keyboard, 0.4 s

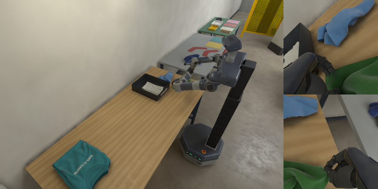R 588 1093 1657, 1 94 -34, -2 34 94, 0, tips 21 56 118, 26 61 127, 5 39 117, -10 43 56, -22 42 51. L 415 1158 1541, -1 100 0, 81 1 -59, 36, tips 15 -22 124, 23 -73 125, 6 -73 125, -10 -40 66, -21 -39 59. Base. Camera 1987, 0 64 77, 100 0 0

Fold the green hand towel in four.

L> a1 f14 w1 e2 x8 thumb 0 -1 1 index 0 2 0 middle 0 2 1 ring 0 0 -1 little 1 0 0
